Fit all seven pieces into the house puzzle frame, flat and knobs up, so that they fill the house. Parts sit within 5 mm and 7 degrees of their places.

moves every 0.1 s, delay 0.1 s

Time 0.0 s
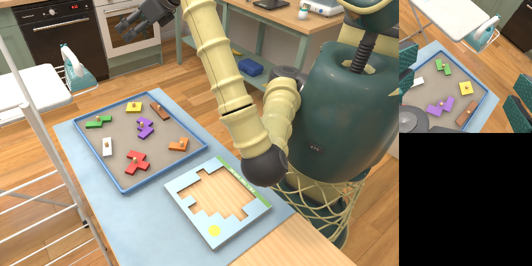C542 R454575450428560536540494591112e544631366

hold
B496500500
B485500500
B471500500
B459500500
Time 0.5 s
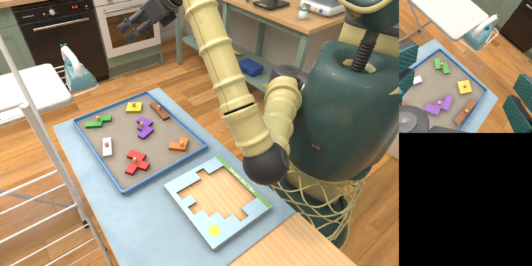C542 R456576453429560536540493591112e546631368

B450500501
B444500501
B443500501
B445500500
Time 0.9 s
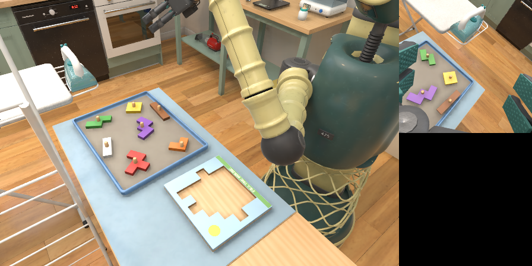C542 R472575471428560536540494591112e560631384

B451500500
B461500500
B473500500
R499501498 B487500500
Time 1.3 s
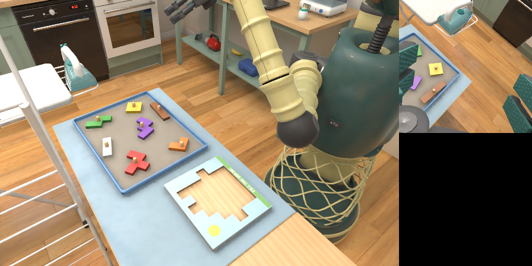C542 R485575485428560535540494592112e573631400

hold
hold
hold
hold
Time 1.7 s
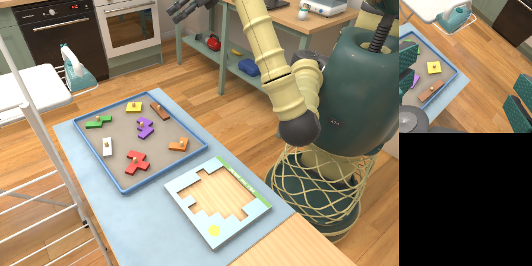C542 R486575487428560535540494591112e576631402

hold
hold
hold
hold
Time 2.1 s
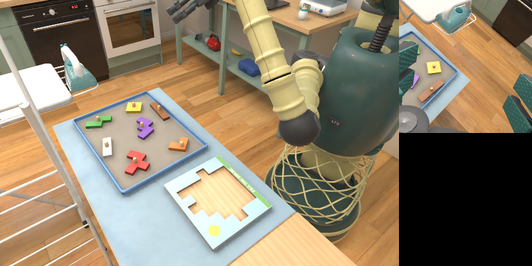C542 R486575486428560535540494591112e576631402

R500500500
R500501501
R499502502500500499500
R498503503500501498500
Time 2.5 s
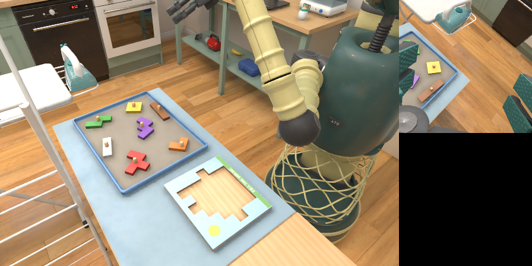C542 R486576487428560535540494591112e576631402

R498505504500501498500
R498506505500501498500e500496501
R497507506500501497500e499496501
R496509507500501496500e499495501
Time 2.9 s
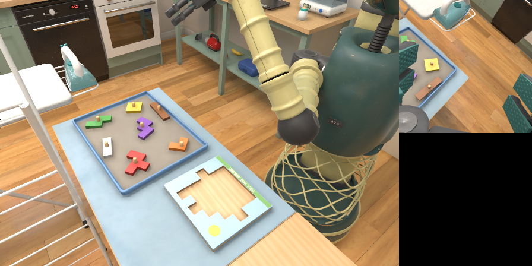C542 R484578489431563536541492591112e575630403

R495511508500502496500e498494502
R496511508499502496500e497495502
R496512509499502495500e496496502
R495515511500502494500e498493502
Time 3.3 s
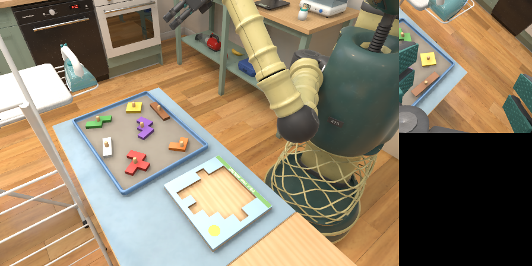C542 R482583492436567537543490590112e574628403

R494516511500502494500e497494502
R495516511500502493500e496495502
R495518512500502492500e496492503
R494520512500501492500e496492503
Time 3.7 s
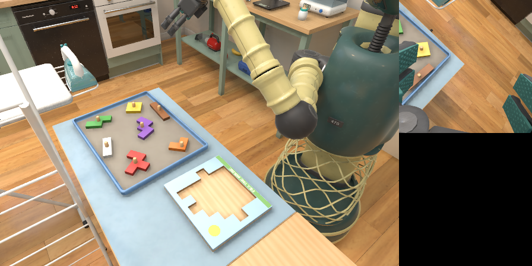C542 R480591497445574539544486589112e572626404

R495521512500501492500e496493503
R495523512499502492500e496492503
R496524512499502491500e495491504
R496525512500502490500e495491504
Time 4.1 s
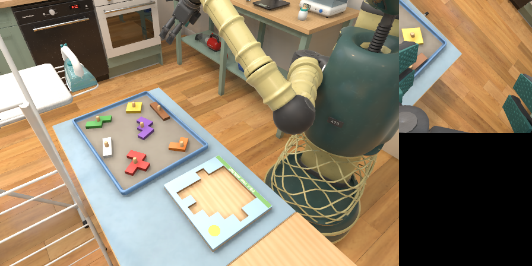C542 R477601503456580540544481588112e570622406

R497526511500501489500e496490504
R498527511500501489500e495489505
R498528511500501489500e495490505
R498529510500500489500e496488505
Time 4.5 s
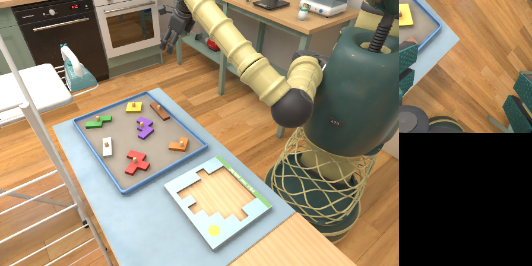C542 R476613508470587540542474587112e568618408

R498529509499499488500e495486506
R499528509499498488500e494485507
R499528509499497489500e494484508
R498527510498495490500e495480509
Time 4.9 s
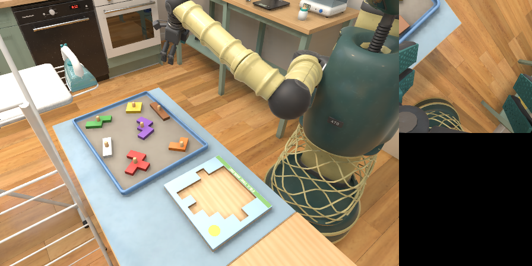C542 R475626512486591539535468588112e566612410

R496523510497493491500e494475512
R495519509496491493500e495473513
R494515508495490496500e498472513
R494511508495490499500e499471514
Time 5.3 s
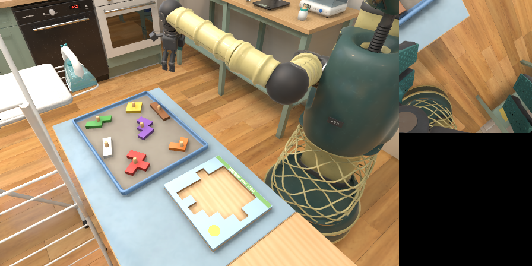C542 R473636517493594533520469593112e564602415

R493508507495489500500e500471514
R492507506495488501500e499471516
R491506506494488502500e500470517
R491504505494489503500e501470518
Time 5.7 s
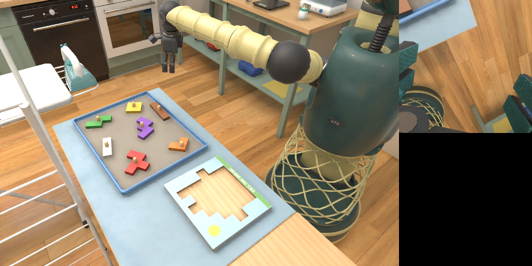C542 R469640520488596524503476597112e563589422

R491503504495489504500e503469519
R491503503495488505500e503469520
R491503502495488505500e503469522
R491503501495488505500e504469523
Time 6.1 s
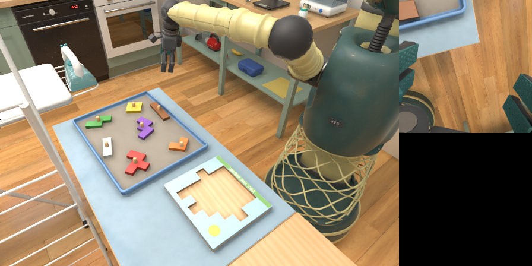C542 R465642522479597513487484598112e563576430

R491502499495487506500e505470525
R491501498495488506500e506470526
R491500496496488506500e507470527
R491500495496488507500e507470528
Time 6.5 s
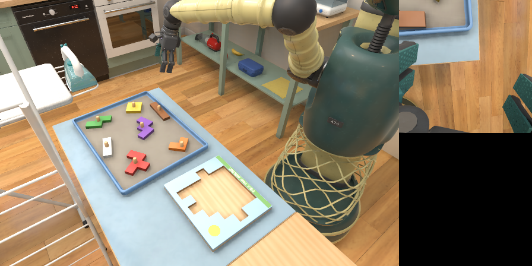C542 R461643521470595502470489595112e565563441

R492499494496488508500e508471529
R493498492496488508500e510471530
R494497491497489508500e510472532
R493496489497489508500e511473533
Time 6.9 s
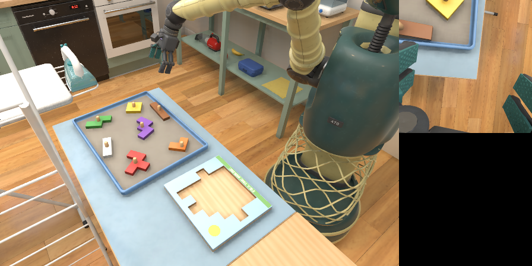C542 R457643518460591490454489588112e569550454

R493494487497489509500e511474534
R494493487498489509500e512475535
R494492485498490509500e513477536
R493492483499492510500e514478537
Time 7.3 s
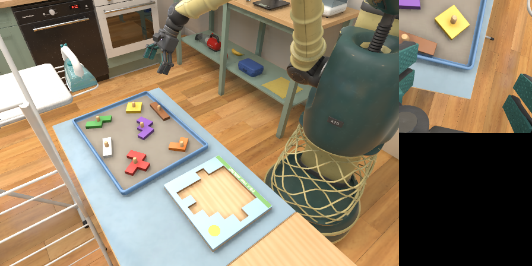C542 R453641513451585481442484580112e574539468

R491492482500496512500e515479538
R489493481501501511500e514482534
R489497483502507509500e510488525
R490500486502511508500e507493515
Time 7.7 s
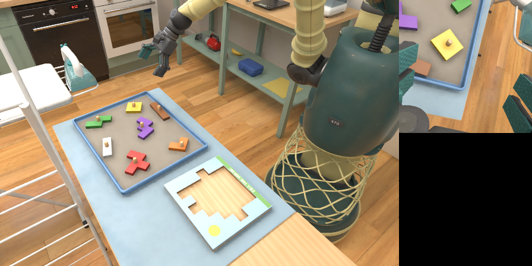C542 R449638505438576480443474578112e580530484

R492502489502515507500e505496508
R494502492502517507500e503498504
R496503494502518507500e502499501
R499503495502518506500e502500500
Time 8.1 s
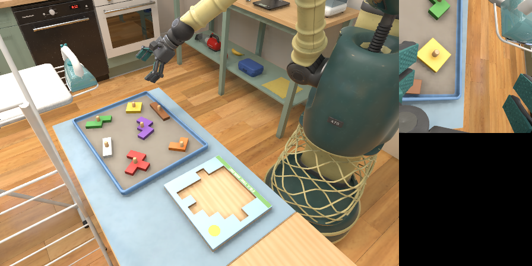C542 R445639501428569498465466587112e583528488

R502501495502518506500e502500500
R505499495502518507500e501500499
R507499494502518507500e500500499
R509499493502517507500e499500500
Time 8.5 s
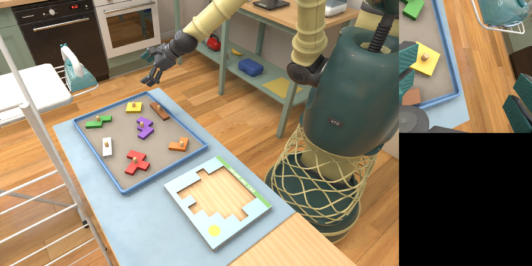C542 R446640499424562521494462592112e583528488

R511500492503515507500e496500502
R511500490504513506500e492500506
R508500486505510506500e487501512
R505499480505506505500e481502519
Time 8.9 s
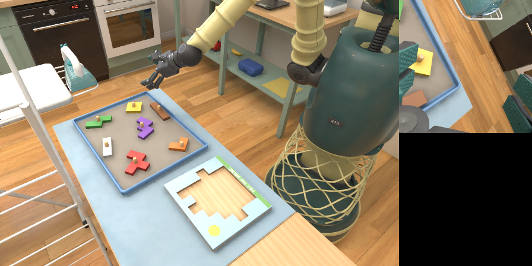C542 R451639494425553540518458589112e582528489

R502497474505503505500e475502525
R499494471505500505500e471504529
R496491471503498505500e471505531
R495487472502497506500e471507532
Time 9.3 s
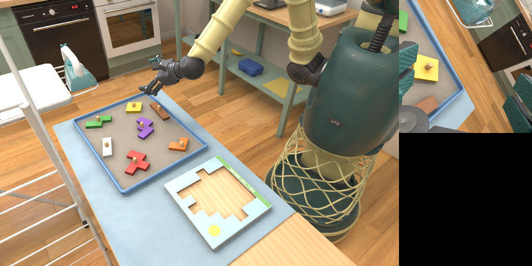C542 R452638483423544547525453585112e572529500

R495483473502497506500e472508532
R496481474501498507500e473510531
R497477476499498508500e473511531
R498474479498498508500e474511532
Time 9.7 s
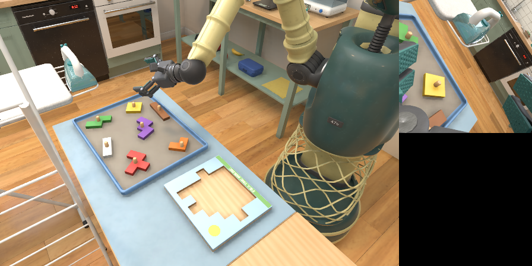C542 R450630471418536545527454585112e560532514

R498472483498499508500e475513531
R499474487498500507500e476515530
R500476491497501505500e477516530
R500478495496501503500e478517530
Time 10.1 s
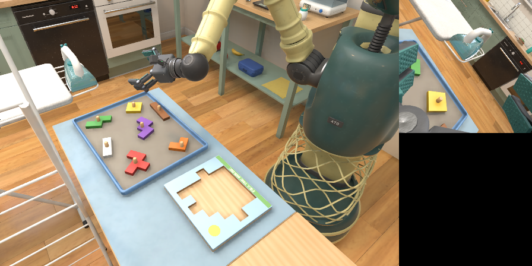C542 R449618464415529544531460586112e549538528

R501483498497500501500e479518530
R501489500498500499500e480519529
R500495503498499496500e480520528
R500501504498498494500e481521528
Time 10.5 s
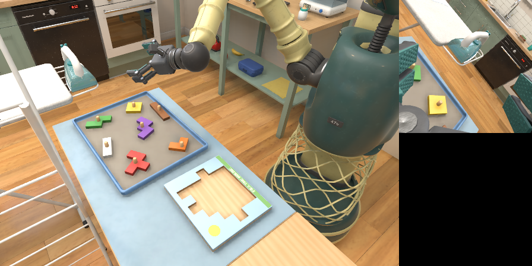C542 R450611464416532543532464588112e540546541

R501505505498498493500e482522527
R501508505498497491500e483523526
R501510505498497490500e484523525
R502511505498496490500e484523524
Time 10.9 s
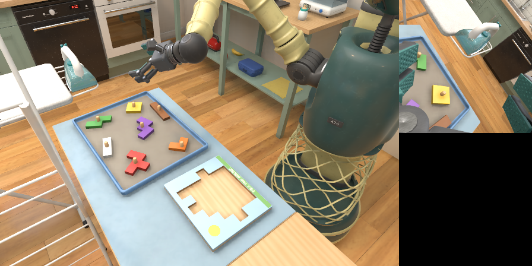C542 R450614466419544539523464590112e532556553

R502511504499495489500e485524524
R502511504499494489500e487525523
R503511504498494490500e488525523
R503510504497494491500e489525522
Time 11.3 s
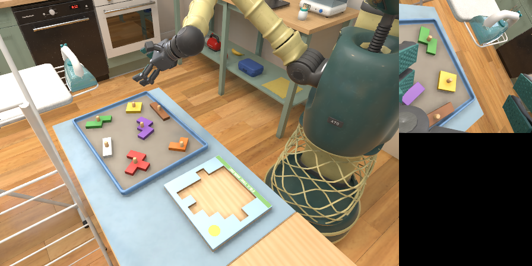C542 R451619468424558531510463592112e526566564

R503509504498494491500e490525521
R504508504498494491500e490526519
R503507504498494492500e491526519
R503507504497494492500e492525518
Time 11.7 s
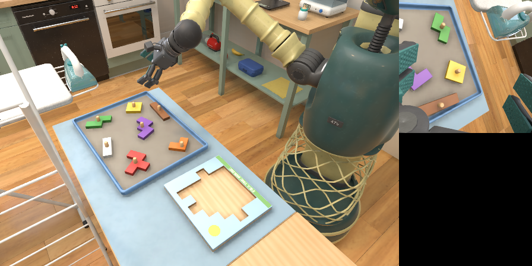C542 R453623470431568522496466594112e521577573

R504507504497494492500e493525517
R503506504497494493500e493525516
R503506504498494494500e493525514
R503505504498494494500e495523515
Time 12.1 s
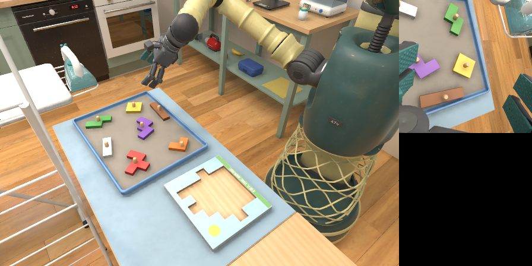C542 R454626472437577512484472594112e518589581

R504504504497494494500e496523514
R504503504497494495500e496524514
R503504505497494496500e497524514
R502504504497494496500e497523512
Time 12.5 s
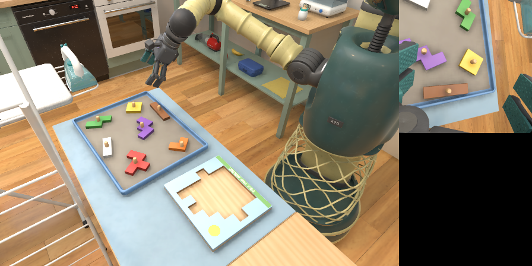C542 R455628474443582503473477593112e516599587

R503503504497494496500e497522510
R503502504497495496500e498520509
R503502504497495496500e499519509
R503502504498495497500e499518508
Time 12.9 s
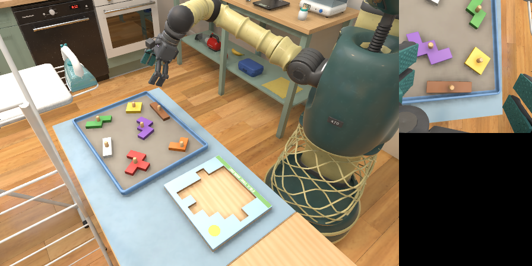C542 R456630476448585494463484592112e515609592

R503502504498495497500e498520507
R503502504497496497500e499519507
R502502504497496497500
R502501504498496498500
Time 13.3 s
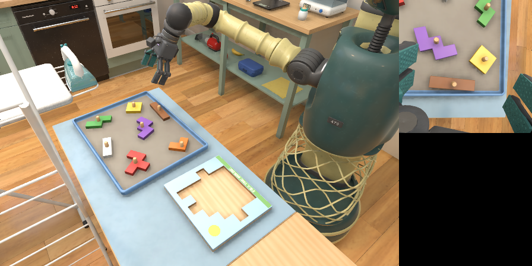C542 R457631478453587487456490589112e514618595

R502501504498496498500
R502501503498496498500
R502501503498497499500
R502501503498497499500
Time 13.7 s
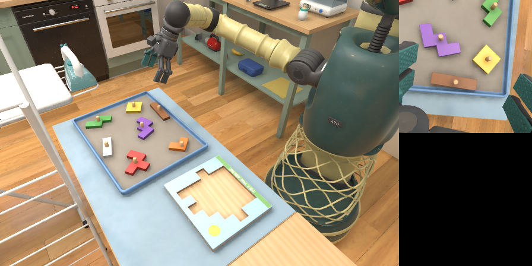C542 R458632480456588481450494587112e515624598

R502500503498497499500
R501500503498498499500
R501500502498498499500
R501500501499498499500
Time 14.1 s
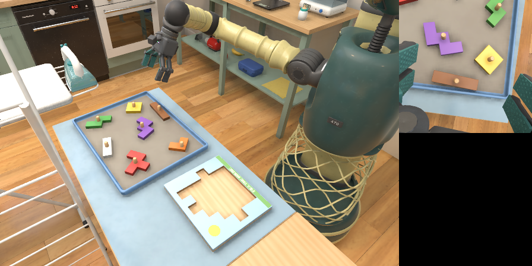C542 R458632481458588477447497585112e515629600

R502501502499498499500
hold
R501500501499499500500
hold
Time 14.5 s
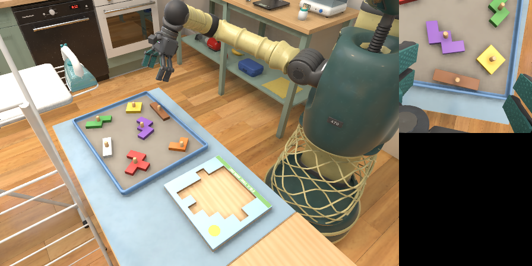C542 R458633482460588474445499583112e515632601

R501499501500499500500
hold
R501500500
hold
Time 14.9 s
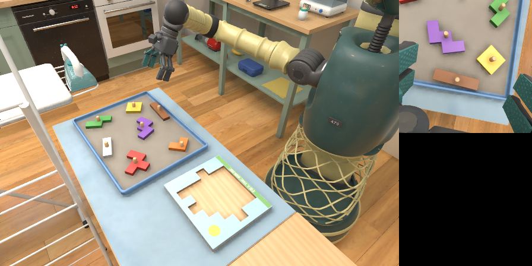C542 R459633482460588473444500583112e515633601

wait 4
R501499500
hold
hold
R501507500500501500460
R502517500500503500460e499516502
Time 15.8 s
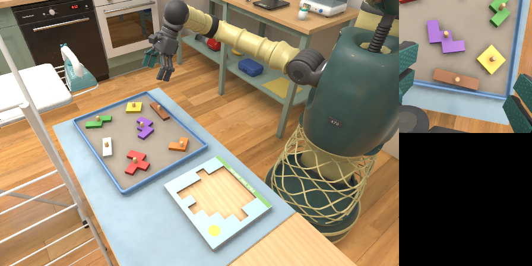C542 R459633482460588473444500583112e515633601

R501529501499505499460e499523502
R501537501500507499460
R501536501500507500471
R501530500500506501500
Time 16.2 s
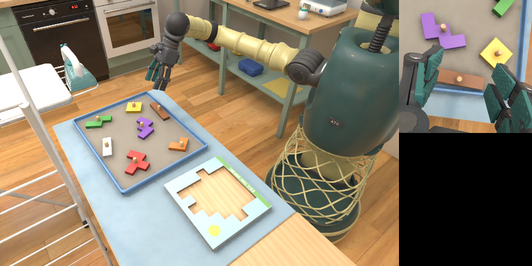C542 R459645483459588476450500587056e515641602

R501523500500504500500
R502515499
R502507499
hold
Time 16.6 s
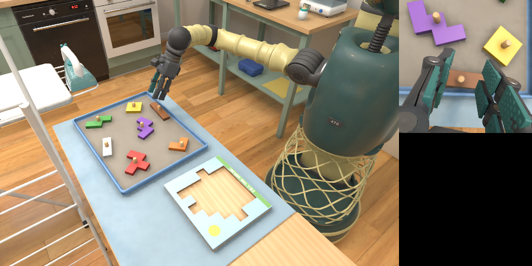C542 R459656483458588479455500589039e516647603

hold
R500499500
hold
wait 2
R499506499500501500489
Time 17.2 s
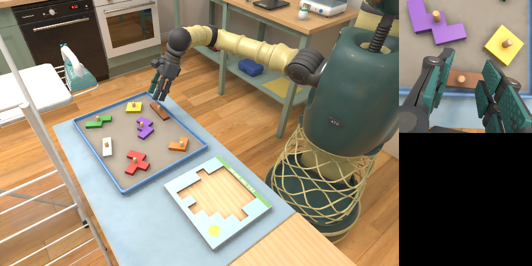C542 R459656483458588478455500589039e516647603

R497513499
R495520499500500501500
R495523499
R497521499
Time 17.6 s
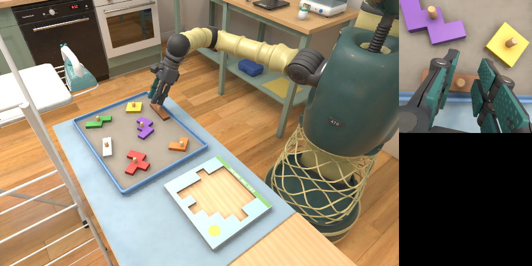C542 R457664483457588479456500590028e516650604

R500516500e502503504
R501512500
R501510500
R501506499
